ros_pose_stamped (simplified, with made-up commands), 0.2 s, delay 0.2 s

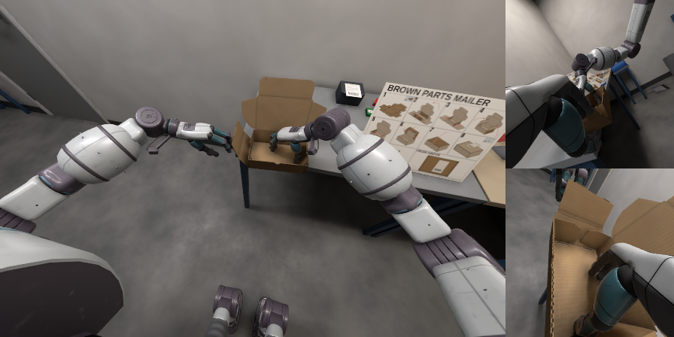R 672 -11 802, 1 0 -100, 42 91 1, 92, tips 21 1 153, 30 112 155, 6 114 154. L 577 233 866, 13 -54 -83, -18 81 -56, 47, tips 22 -25 153, 30 -92 155, 6 -93 155. Base. Camera 200 17 1382, 53 13 -84, 23 -97 0
right_pose: {position: {x: 0.6718, y: -0.0109, z: 0.8019}, orientation: {x: 0.217, y: 0.976, z: 0.004, w: 0.006}}
right_gripper: {position: 0.0915}
right_thumb: {thumb_x: 0.0211, thumb_y: 0.0012, thumb_z: 0.1527}
right_index: {index_x: 0.0298, index_y: 0.1120, index_z: 0.1546}
right_middle: {middle_x: 0.0055, middle_y: 0.1142, middle_z: 0.1539}
left_pose: {position: {x: 0.5773, y: 0.2335, z: 0.8658}, orientation: {x: -0.104, y: 0.951, z: -0.289, w: 0.036}}
left_gripper: {position: 0.0471}
left_thumb: {thumb_x: 0.0215, thumb_y: -0.0246, thumb_z: 0.1534}
left_index: {index_x: 0.0298, index_y: -0.0916, index_z: 0.1547}
left_middle: {middle_x: 0.0058, middle_y: -0.0925, middle_z: 0.1554}
base: {forward: 0.0000, left: 0.0000, turn_left: 0.000}

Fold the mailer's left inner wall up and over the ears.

right_pose: {position: {x: 0.6710, y: -0.0130, z: 0.7861}, orientation: {x: 0.216, y: 0.976, z: 0.002, w: 0.002}}
right_gripper: {position: 0.0891}
right_thumb: {thumb_x: 0.0211, thumb_y: 0.0034, thumb_z: 0.1531}
right_index: {index_x: 0.0306, index_y: 0.1119, index_z: 0.1547}
right_middle: {middle_x: 0.0054, middle_y: 0.1123, middle_z: 0.1549}
left_pose: {position: {x: 0.5916, y: 0.1864, z: 0.8945}, orientation: {x: -0.054, y: 0.988, z: -0.147, w: 0.008}}
left_gripper: {position: 0.0484}
left_thumb: {thumb_x: 0.0216, thumb_y: -0.0241, thumb_z: 0.1534}
left_index: {index_x: 0.0298, index_y: -0.0918, index_z: 0.1547}
left_middle: {middle_x: 0.0058, middle_y: -0.0940, middle_z: 0.1547}
